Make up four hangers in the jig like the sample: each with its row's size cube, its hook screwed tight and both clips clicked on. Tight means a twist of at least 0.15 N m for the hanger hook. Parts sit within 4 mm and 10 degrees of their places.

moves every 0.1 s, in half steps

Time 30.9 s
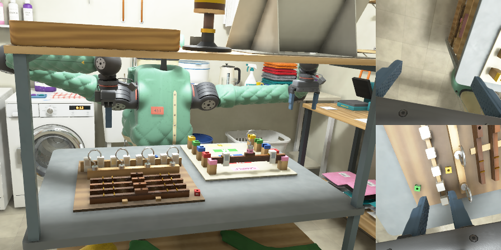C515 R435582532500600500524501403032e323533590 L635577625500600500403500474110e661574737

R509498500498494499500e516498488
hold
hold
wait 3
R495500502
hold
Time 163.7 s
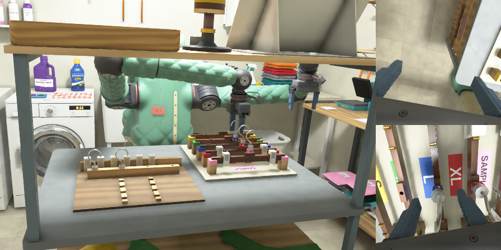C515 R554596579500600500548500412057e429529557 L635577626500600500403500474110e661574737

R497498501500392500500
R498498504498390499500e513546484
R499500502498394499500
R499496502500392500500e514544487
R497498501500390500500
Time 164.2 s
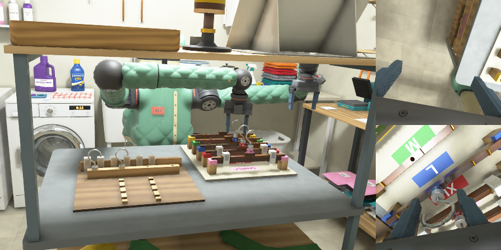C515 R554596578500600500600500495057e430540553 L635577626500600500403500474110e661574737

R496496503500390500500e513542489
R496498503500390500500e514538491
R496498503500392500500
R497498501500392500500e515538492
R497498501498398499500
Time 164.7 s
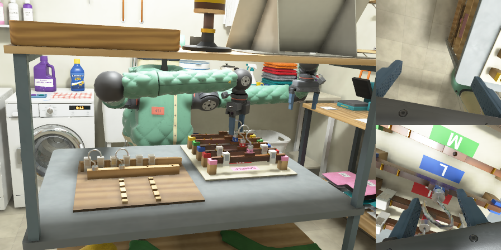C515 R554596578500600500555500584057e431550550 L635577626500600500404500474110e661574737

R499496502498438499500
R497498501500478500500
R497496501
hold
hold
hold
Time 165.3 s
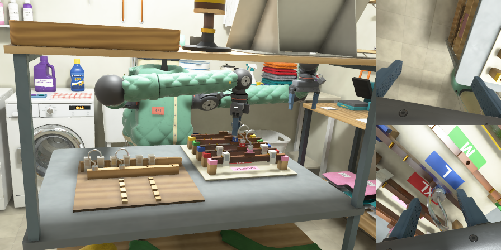C515 R554596578500600500529500596057e431552550 L635577626500600500403500474110e661574737

R496498503500502500460
R496498503500506500460
R497496501500514500460
R499496502500526500468e510494503
R499498502500546500500
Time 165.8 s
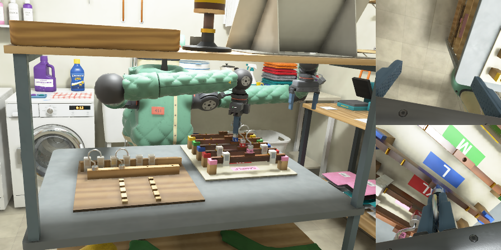C515 R554596579500600500544500590004e431551550 L635577626500600500403500474110e661574737

R497498501500566500500e504486505
R497498501500584500500
R497498501500598500500e505476507
R497498501498606499500
R496498503498602499500e506470510
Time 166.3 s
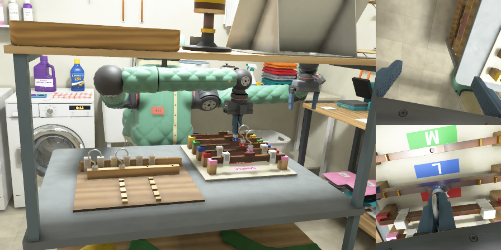C515 R554596578500600500597500524004e430544552 L635577626500600500403500474110e661574737

R496498503500604500500
R499498502500602500500e508472511
R497498501500604500500
R497498501500606500500e509466514
R497498501500602500500
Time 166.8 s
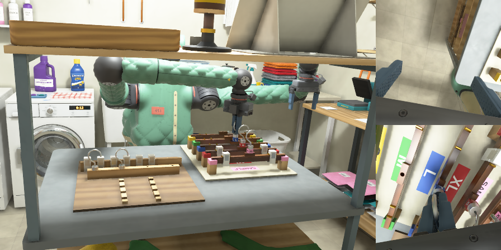C515 R554596578500600500573500432004e430534555 L635577626500600500403500474110e661574737

R499498502500606500500e512466516
R497498501500602500500
R497498501500604500500e513464518
R497498501500604500500
R497498501500602500500e515460524
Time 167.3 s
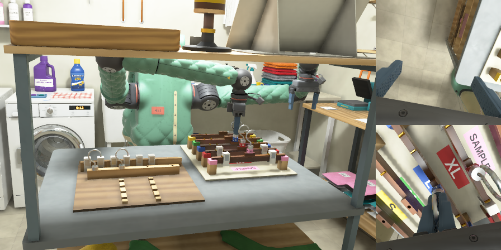C515 R554596578500600501484501401004e430523560 L635577626500600500404500474110e661574737

R497498501500602500500
R496498503498604499500e517458527
R496498503498604499500
R497498501500604500500e522456530
R497498501500606500500
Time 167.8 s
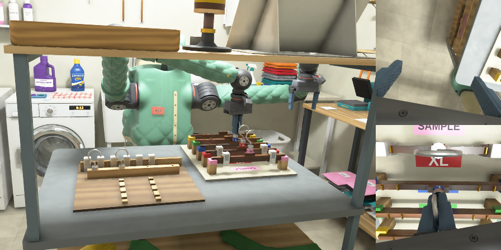C515 R554596579500600500408500460004e431508569 L635577626500600500403500474110e661574737

R497498501500602500500e526454536
R497498501500602500500
R499498502498602499500e529456543
R497498501498604499500e533454549
R497498501500604500500e536454551
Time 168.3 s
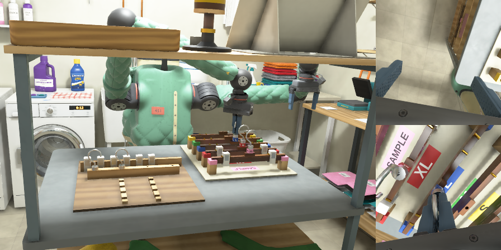C515 R554596579500600500416500554004e436494581 L635577626500600500403500474110e661574737

R497498501500604500500
R496498503498604499500e541458556
R496498503498606499500e546456563
R497498501500598500500
R497498501500560500500
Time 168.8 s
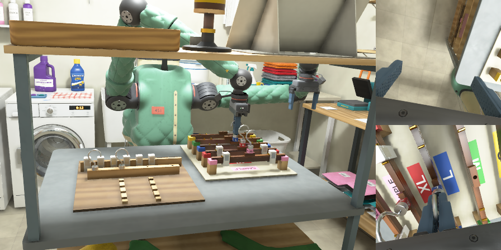C515 R554596579500600500493500600004e443480597 L635577626500600500403500474110e661574737

hold
hold
hold
hold
R499498502498498499540e516508500
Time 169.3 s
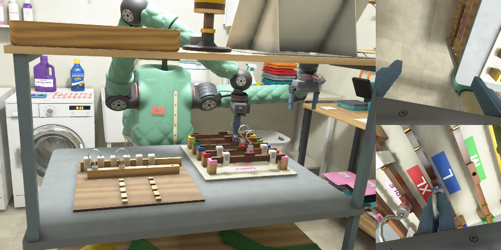C515 R554596578500600500497500600004e444479599 L635577626500600500403500474110e661574737

R499498502498494499540e514510496
R497498501500480500540e506518480
R497498501500462500534
R497496501501432498500e490540447
R496496503501406498500
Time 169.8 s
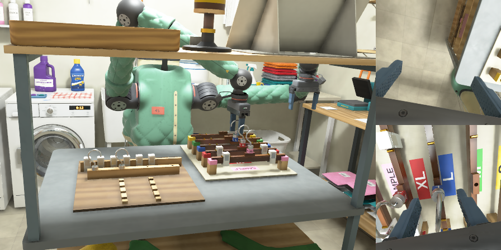C515 R554596578500600500457500590057e441483594 L635577626500600500403500474110e661574736

R496498503500394500500e482564427
R497498501500392500500e488566433
R499496502500392500500
R498496504500392500500e493566442
R497498501500390500500
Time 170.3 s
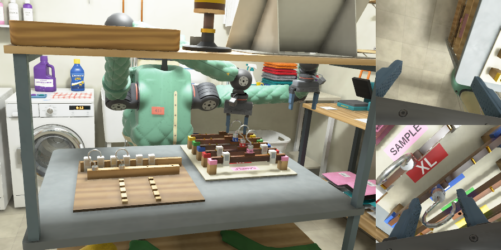C515 R554596579500600500400500509057e434498577 L635577626500600500404500474110e661574737

R497498501498394499500e497564451
R497498501500394500500e498562456
R496496503500392500500e502562458
R499498502500392500500e503562461
R497498501500392500500e504560466
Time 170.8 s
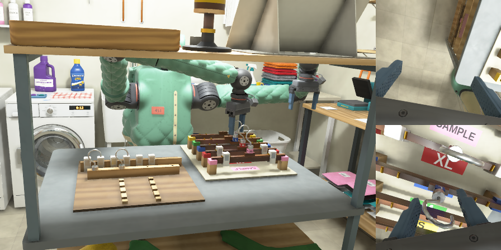C515 R554596578500600500433500426057e430514565 L635577626500600500403500474110e661574737

R496498503500392500500
R496498503500392500500e509558471
R497498501500394500500
R499496502500392500500e510552476
R499498502500392500500
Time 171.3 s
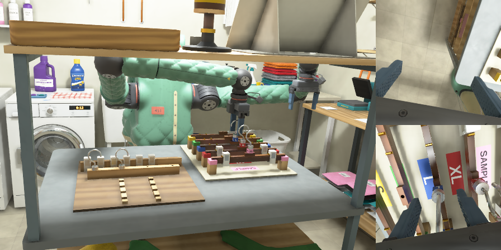C515 R554596578500600500529500404057e430528558 L635577626500600500404500474110e661574737

R497498501498392499500e512550482
R497500501498390499500
R496496503500392500500e512544486
R496498503500392500500
R499496502500390500500e514544487
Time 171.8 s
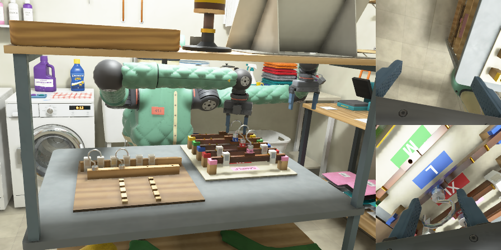C515 R554596578500600500599500486057e430539553 L635577626500600500403500474110e661574737

R499498502500394500500
R496498503500392500500e515540490
R497498501498392499500
R497496501498390499500e515538492
R497498501500390500500e513536493
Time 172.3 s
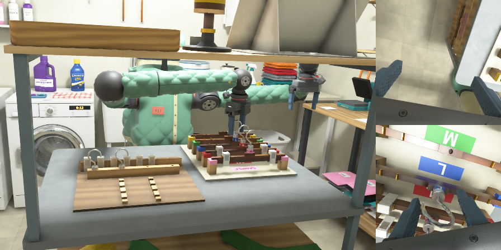C515 R554596578500600500563500578057e431549550 L635577626500600500403500474110e661574737

R496498503500398500500
R498496504500440500500
R499498502500478500500
R497496501
hold
hold
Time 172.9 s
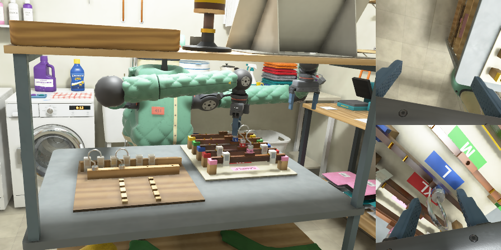C515 R554596579500600500529500596057e431553550 L635577626500600500403500474110e661574737

hold
R497498501500502500460
R497498501500506500460
R499496502500514500460e508496502
R499496502500526500460
R496496503500546500475
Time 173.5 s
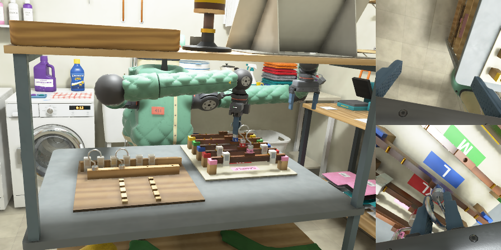C515 R554596578500600500540500591017e431551550 L635577626500600500403500474110e661574737

R496498503500564500500e507490504
R497498501500584500500
R497498501500598500500e505476507
R497498501498604499500
R497498501498604499500e506470510
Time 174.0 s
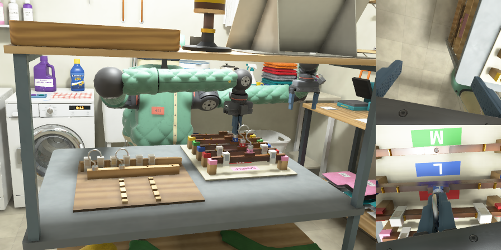C515 R554596579500600500594500534004e430545551 L635577626500600500403500474110e661574737

R497498501500604500500
R497498501500602500500e508472511
R497498501500604500500
R499498502500606500500e510468512
R499498502500606500500
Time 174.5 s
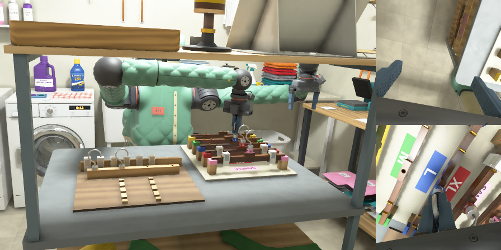C515 R554596578500600501580500440004e430535555 L635577626500600500403500474110e661574737

R497498501500604500500e512466516
R497498501500606500500
R497498501500606500500e510462519
R497498501500604500500
R496498503498604499500e514460521
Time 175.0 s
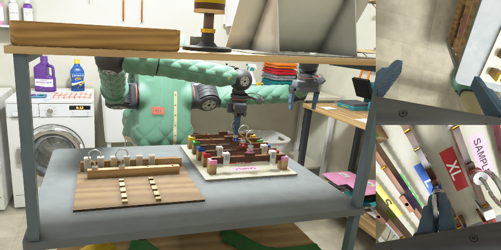C515 R554596578500600501494501400004e430524560 L635577626500600500403500474110e661574737

R496498503498604499500
R497498501500604500500e518458526
R497498501500606500500
R497498501500604500500e520456531
R497498501500604500500
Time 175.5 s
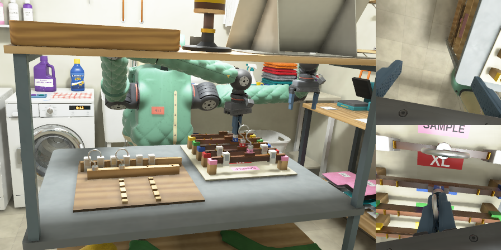C515 R554596578500600500413500451004e431510568 L635577626500600500403500474110e661574737

R497498501500602500500e524458536
R496498503500602500500
R498498504500606500500e529452543
R497498501500604500500
R497498501500604500500e534454547
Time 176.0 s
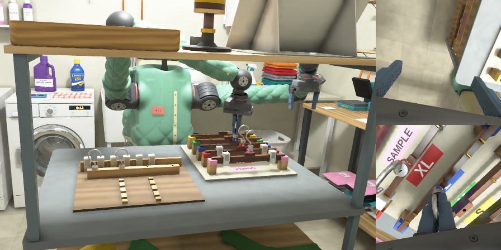C515 R554596579500600501411500545004e435495579 L635577626500600500403500474110e661574737

R497498501498604499500
R499498502498604499500e540454557
R499498502500604500500
R497498501500598500500e544464558
R497498501498560499500
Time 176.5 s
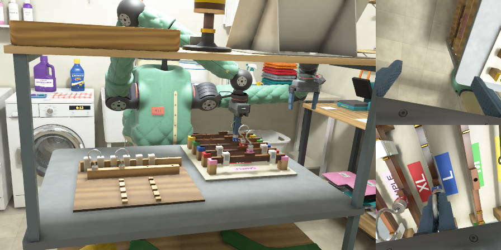C515 R554596578500600501488499599004e443481596 L635577626500600500403500474110e661574737

R497498501498520499500
hold
hold
hold
R496498503498496499540
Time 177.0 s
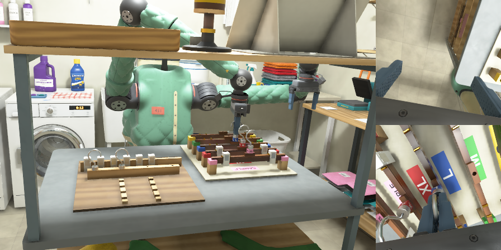C515 R554596578500600500497500600004e444480598 L635577625500600500403500474110e661574737

R496498503498492499540
R497498501500480500540
R497498501501464498536
R497496501501436498500e491540450
R497498501500414500500
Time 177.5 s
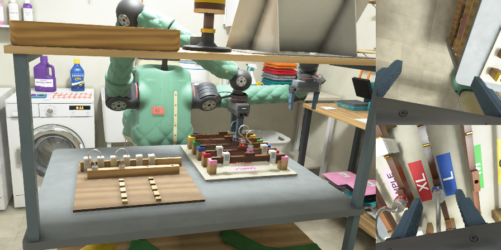C515 R554596578500600500468500595057e440484592 L635577626500600500403500474110e661574737

R499496502500404500500e489558435
R498498504500404500500
R498496504500404500500e492560443
R496498503500402500500
R497496501500402500500e495560450
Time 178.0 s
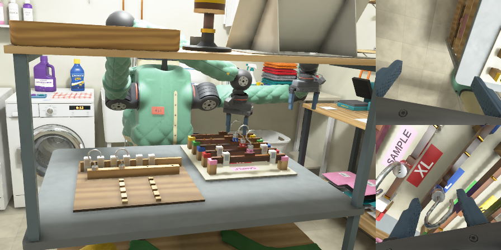C515 R554596579500600500405500531057e434498577 L635577626500600500403500474110e661574737

R497498501500404500500
R499498502498402499500e499558459
R499498502500404500500
R498496504500404500500e503556465
R497498501500402500500
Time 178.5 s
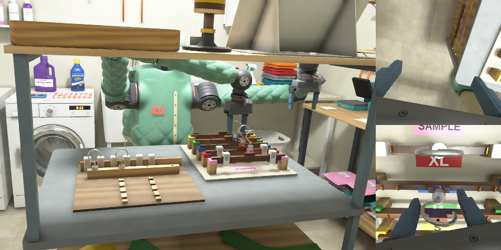C515 R554596579500600500418500443057e431512566 L635577626500600500403500474110e661574737

R497498501500402500500e505554469
R497498501500404500500
R496498503500402500500e509550475
R496498503500410500500
R499496502500444500500
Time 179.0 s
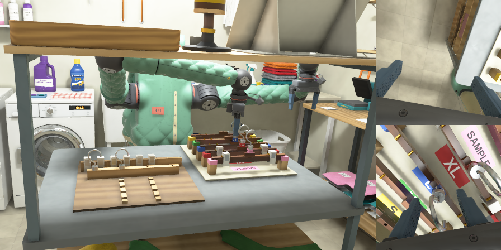C515 R554596579500600500495500400057e430524559 L635577626500600500403500474110e661574737

hold
hold
hold
R496498503500502500460
R497498501500506500460
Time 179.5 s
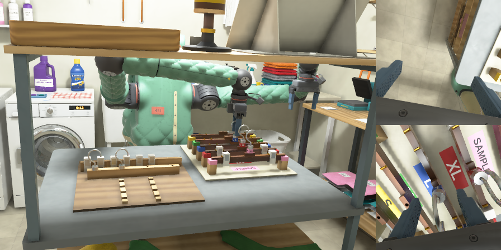C515 R554596579500600500502500400057e430526559 L635577626500600500403500474110e661574737

R497496501500514500460
R497496501500526500460e511492506
R497496501498546499471
R496496503498566499500e513476514
R496498503501582498500e513470518
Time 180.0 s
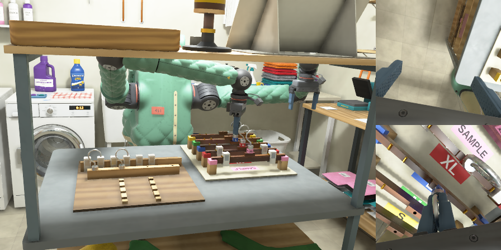C515 R554596579500600500468500405004e430521561 L635577626500600500404500474110e661574737

R499498502501594498500
R499498502500596500500e519464524
R497498501500598500500
R497498501500598500500e521460529
R497498501500598500500
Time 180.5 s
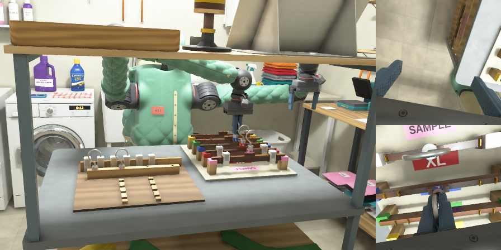C515 R554596578500600500403500476004e432508569 L635577626500600500403500474110e661574737

R497498501500600500500e524456536
R496498503500596500500
R496498503498598499500e529456543
R497498501498598499500
R497498501500598500500e534458547
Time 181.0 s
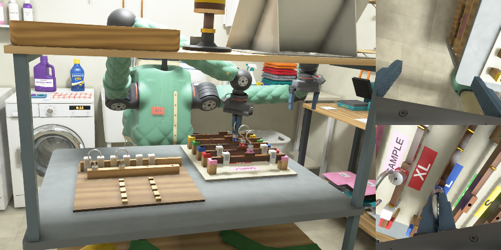C515 R554596579500600500423500564004e436494581 L635577626500600500403500474110e661574737

R497498501500592500500
R497498501498568499500
R497498501500540500500e524488519
R497498501500528500500
R497498501500526500500
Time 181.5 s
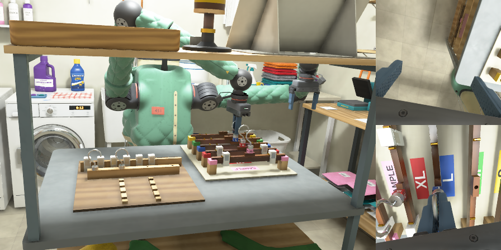C515 R554596579500600500463500593004e440486590 L635577626500600500403500474110e661574737

R497498501498528499500
R497498501498526499500
R497498501500518500500
hold
hold
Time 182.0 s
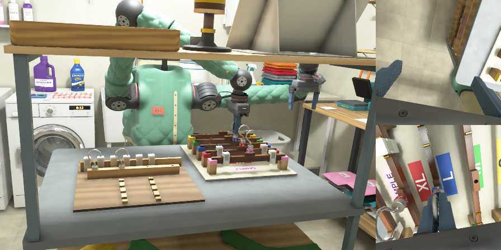C515 R554596579500600500476500597004e441484592 L635577626500600500403500474110e661574737

R497498501498502499537
hold
hold
hold
hold
hold
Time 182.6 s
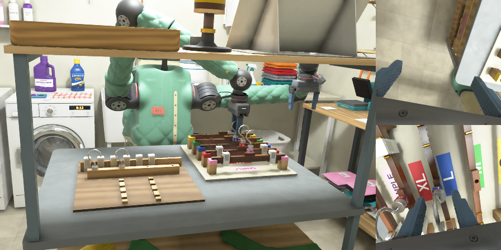C515 R554596578500600500477500597041e441483593 L635577626500600500403500474110e661574737

R496492503
R496474503
R497454501e502496505
R497440501e500492509
R495436502500498500500e495494504
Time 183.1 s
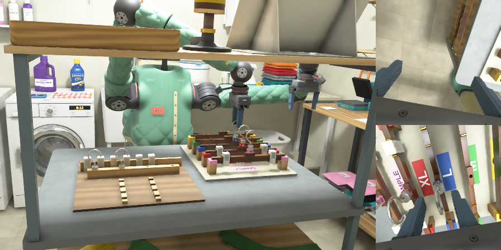C515 R554586578500600500477500597041e438481595 L635577626500600500403500474110e661574737

R484446496500484500500e482502491
R468464488500468500500e470514475
R449486477500448500500e452530454
R434508474500430500500e442546439
R428520473500424500500e439552436
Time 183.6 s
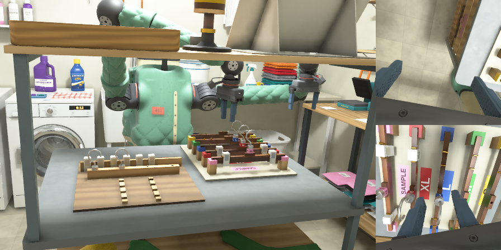C515 R542582573500600500436501577041e424484588 L635577625500600500403500474110e661574736

R429522471500424500500e438556438
R433520473500426500500e440558443
R430522474500424500500e440560447
R428522473499424502500e438560451
R427522470499424502500e438562455
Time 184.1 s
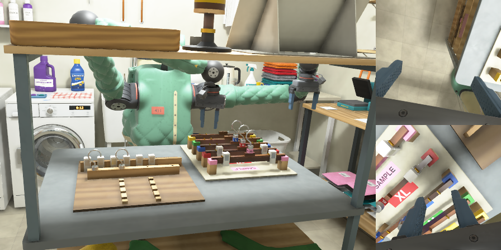C515 R523589565500600500401500515041e403498574 L635577626500600500404500474110e661574737

R429522471500422500500e439562461
R429522471500422500500e436562466
R429522471500424500500e439562470
R431520472500424500500e441562475
R431520472499424502500e441560480
